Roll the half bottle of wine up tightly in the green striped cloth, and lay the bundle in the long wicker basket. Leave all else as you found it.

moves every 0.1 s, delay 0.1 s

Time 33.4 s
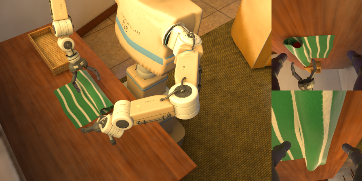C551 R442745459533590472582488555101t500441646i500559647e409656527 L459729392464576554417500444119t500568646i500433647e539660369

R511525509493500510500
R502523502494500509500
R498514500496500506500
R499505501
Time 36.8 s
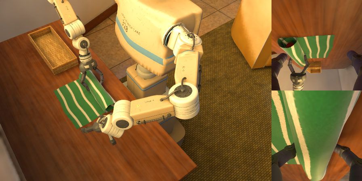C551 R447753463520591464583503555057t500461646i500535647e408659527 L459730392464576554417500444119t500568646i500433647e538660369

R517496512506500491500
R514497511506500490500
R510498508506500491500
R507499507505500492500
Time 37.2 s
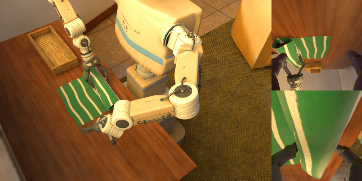C551 R453751467531590470583490555057t500461646i500535647e408659528 L459730392464576554417500444119t500568646i500433647e539660369

R506500505505500493500
R503501503504500494500
R501502502503500494500
R499503501503500495500
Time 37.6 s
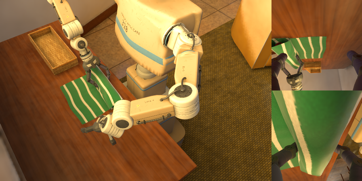C551 R456752469540589477581477553057t500461646i500535647e407661528 L459730392464576554417500444119t500568646i500433647e539660369

R498503501503500495500
R499502501503500495500
R499502501503500496500
hold
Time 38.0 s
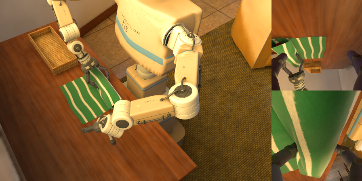C551 R456753469547586481579468552057t500461646i500534647e407664528 L459730392464576554417500444119t500568646i500433647e539660369

hold
hold
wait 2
R499499501
R498501500499500501500t500517497i500473493
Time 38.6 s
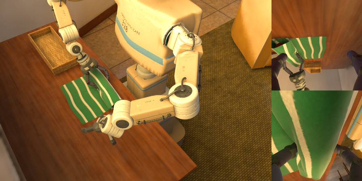C551 R456753469549586482579466552056t500461646i500534646e408664527 L459730392464576554417500444119t500568646i500433647e539660369

R496501498495500506500t500497501i500500501
R493502496491500513500t500485500i500521500e501487500
R491502495489500516500t500479500i500526500e501487500
R491503495489500516500t500482499i500524498
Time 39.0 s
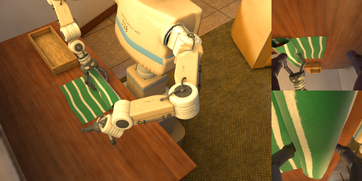C551 R453754467538589475582480554074t500453646i500544648e408662528 L459729392464576554417500445119t500568646i500433647e539660369

R490497495492500512500t500492500i500511499
R488490494496500507500i500503499 L500500502
R482485489500500500500
R475484483503500495500i500499500
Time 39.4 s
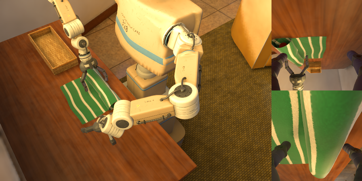C551 R448751464525591467583497555103t500440646i500560646e408659528 L459730392464576554417500444119t500568646i500433647e538660369

R468486478504500494500
R465490477504500493500i500497501
R469495480504500494500
R475498484503500496500
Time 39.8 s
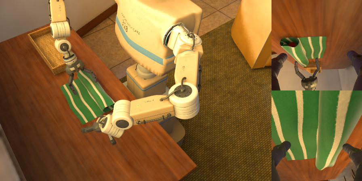C551 R434746455534590472582486555102t500440646i500559647e409657526 L459730392464576554417500444119t500568646i500433647e538660369

R482496489502500497500
R490495494i500499500
R508498506498500503500
R523503517496500506500e492489517
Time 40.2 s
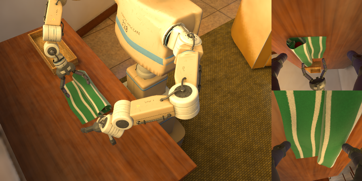C551 R428744450537589475582481555102t500440646i500559647e412658520 L459730392464576554417500444119t500568646i500433647e539660369

R526512520494500508500e492495516
R522521517493500509500
R511524509493500510500
R501523502494500509500
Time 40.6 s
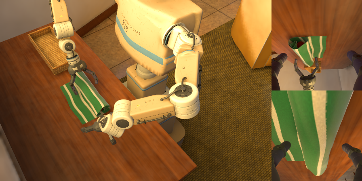C551 R438750457526591467583496556102t500440646i500559647e409657526 L459729392464576554417500444119t500568646i500433647e539660369

R498515500496500506500
hold
hold
hold
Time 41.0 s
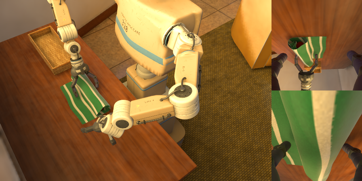C551 R437754456520591463583505556102t500440646i500559647e409660526 L459730392464576554417500445119t500568646i500433647e538660369

R491496495t500504500i500496500
R481490488500500499500t500506501i500491501
R475483483501500498500t500503500i500497500
R472479481502500497500t500506500i500489501
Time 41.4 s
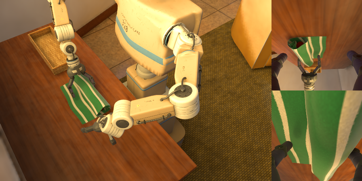C551 R432752453521591464583503556095t500444647i500556647e409659526 L459729392464576554417500444119t500568646i500433647e538660369

R467480478502500497500t500500499i500499500
R464485476502500498500t500504500i500491500
R466490477501501498500t500497499i500505499
R473495482501501498500t500498500
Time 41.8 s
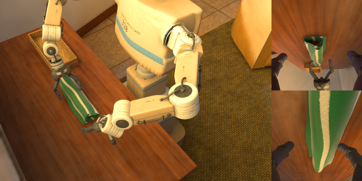C551 R418744443525591467583498556085t500447646i500549647e412657520 L459730392464576554417500444119t500568646i500433647e538660369

R480495488
R489494494t500499500
R506497506499500502500
R522504517498500503500
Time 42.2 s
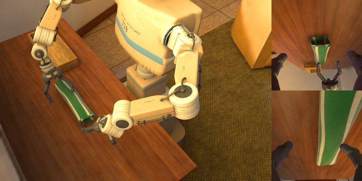C551 R410742438526591467583496555093t500445646i500555646e417659512 L459730392464576554417500444119t500568646i500433647e539660369

R527515521497500503500
R522525517497500504500e490503514
R511530508497500504500e496510503
R498527500497500505500
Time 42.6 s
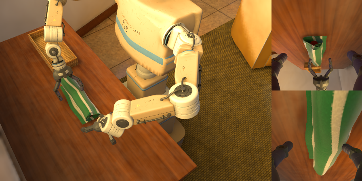C551 R420748445521591464583503556099t500445646i500560645e412658520 L459729392464576554417500444119t500568646i500433647e539660369

R490513495497500505500i500492502
R487495492496500505500i500491502
R482479489495500506500i500490502
R477473485494500508500i500491502
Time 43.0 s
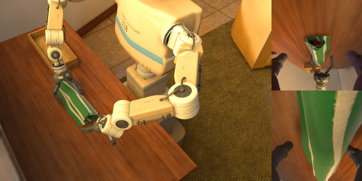C551 R416751442515590460583511555096t500445646i500558646e412661520 L459730392464576554417500445119t500568646i500433647e538660369

R471474481494500509500i500493501
R467479478494500509500
R467485479495501508500
R473492483496501506500
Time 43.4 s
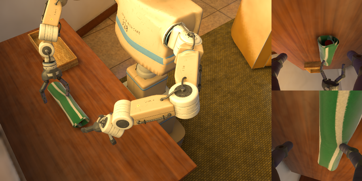C551 R403740433505588453580525554091t500445646i500552647e413657518 L459729392464576554417500444119t500568646i500433647e538660369

R482494490497500504500i500499500
R492494496i500502500
R508498507500500500500i500504500
R521507515501500498500i500504500
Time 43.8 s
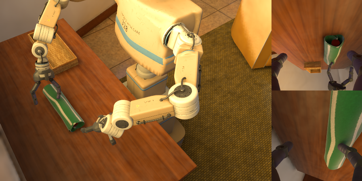C551 R397737429501587450579529553089t500445646i500551647e416657515 L459730392464576554417500444119t500568646i500433647e538660369

R523520518502500496500i500504499
R519530515504500494500
R511531509504500494500
R505527504504500495500
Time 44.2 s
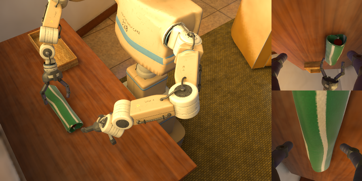C551 R405746435507589454581522554093t500445646i500555646e413659518 L459729392464576554417500444119t500568646i500433647e538660369

R502516502502500497500
R501506502
hold
R500501502500500500500
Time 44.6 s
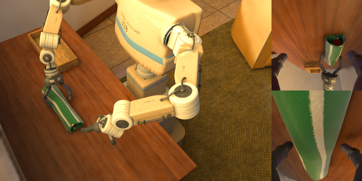C551 R406751435510589456582518555094t500445646i500555646e414664516 L459730392464576554417500444119t500568646i500433647e538660369

hold
hold
R501504498500498500500t500507500i500493500
R501507494500497500500t500513500i500487500
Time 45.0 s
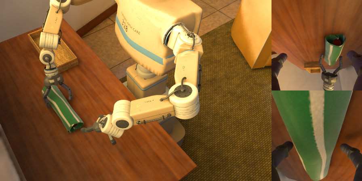C551 R406752435510589457582517555093t500445646i500555646e414664516 L459729392464576554417500444119t500568646i500433647e538660369

R500507494500497500500i500487500
R500504496500497500500i500487500
Rt500503500i500487500
R501501501t500503500i500489500
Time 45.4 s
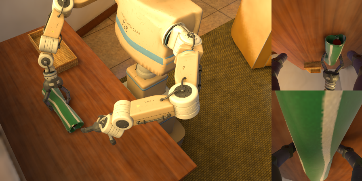C551 R406754432512590457579517559066t500457646i500540646e417667512 L459730392464576554417500444119t500568646i500433647e538660369

R501501502t500505500i500495500
Rt500501500i500499500
Rt500510499i500485497
Rt500520496i500471492
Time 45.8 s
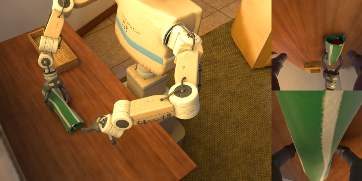C551 R406754432512590457579517559060t500459646i500535646e417668511 L459729392464576554417500444119t500568646i500433647e538660369

Rt500527494i500463487
Ri500463487
hold
R500499503
Rt500526494
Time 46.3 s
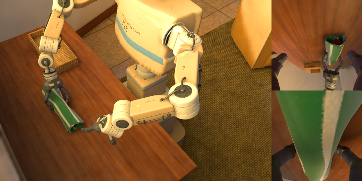C551 R406754432512590457579517559057t500460646i500534646e417668511 L459730392464576554417500444119t500568646i500433647e539660369

hold
hold
R501495503
R502489503
R503483503i500462487
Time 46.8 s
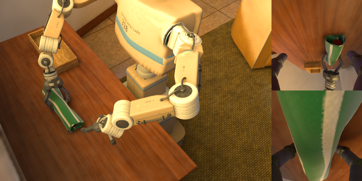C551 R406754433512590458579517559058t500460646i500534646e417667512 L459730392464576554417500444119t500568646i500433647e539660369

R503481503
R502485503t500526494
hold
hold
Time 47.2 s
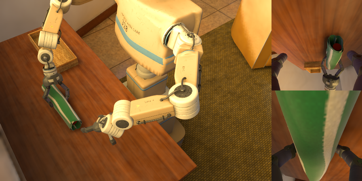C551 R407747433512590457579517559058t500461646i500535647e416662514 L459729392464576554417500445119t500568646i500433647e539660369

hold
hold
hold
hold
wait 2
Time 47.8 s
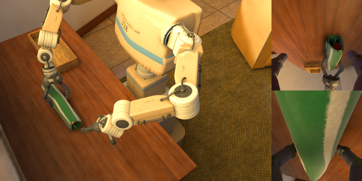C551 R407747433512590458579517559058t500461646i500535647e416662514 L459729392464576554417500444119t500568646i500433647e539660369

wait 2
R502505503
R503512504
R503515505
R502512504i500461486
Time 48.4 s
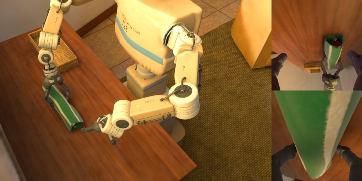C551 R407750434512590458579517559058t500461646i500535647e416664514 L459729392464576554417500444119t500568646i500433647e539660369

R502507503
hold
hold
hold
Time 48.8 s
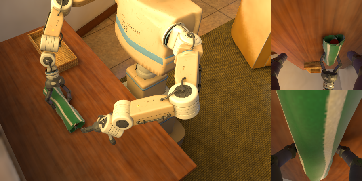C551 R408754434512590457579517559058t500461646i500535647e416666514 L459729392464576554417500445119t500568646i500433647e539660369

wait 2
R501501501t500525494i500463487
Rt500516497i500477494
R501500501t500503500i500497499
Rt500497500i500506500
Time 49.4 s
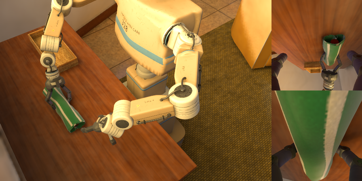C551 R408754434512590457579517559058t500461646i500535647e416667513 L459729392464576554417500444119t500568646i500433647e539660369

R502500500t500496501i500507500
Rt500496500i500507500
R502501501t500498500i500504500
Ri500501500
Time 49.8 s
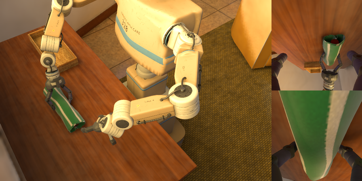C551 R408754433512590457579517559067t500457646i500541647e416667513 L459729392464576554417500444119t500568646i500433647e539660369

Rt500501500
hold
Rt500506500i500494500
R501501501t500502500i500497500
R501501500t500510499i500485498
Rt500505500i500495500
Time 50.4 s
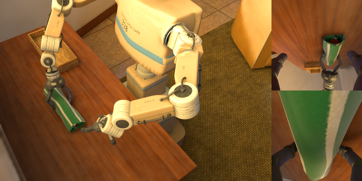C551 R408754433512590457579517559063t500460646i500539647e416667513 L459730392464576554417500444119t500568646i500433647e538660369

Rt500505500i500495500
Rt500509499i500487498
Rt500518496i500473493
R501499502t500527493i500462488
R502495502i500462488
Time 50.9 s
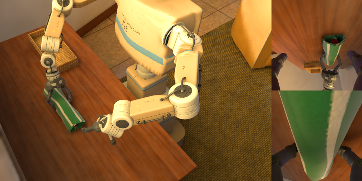C551 R408754433512590457579517559058t500462646i500537646e417667512 L459730392464576554417500444119t500568646i500433647e538660369

R502488502
R502482502t500526493
R502480503
R502484504
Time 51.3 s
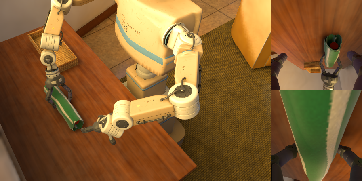C551 R409749433512590457579517559057t500463646i500537646e416664513 L459729392464576554417500444119t500568646i500433647e539660369

hold
hold
hold
hold
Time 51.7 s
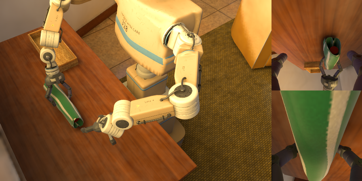C551 R409747433512590457579517559057t500464646i500537646e415662514 L459729392464576554417500444119t500568646i500433647e539660369

hold
hold
hold
hold
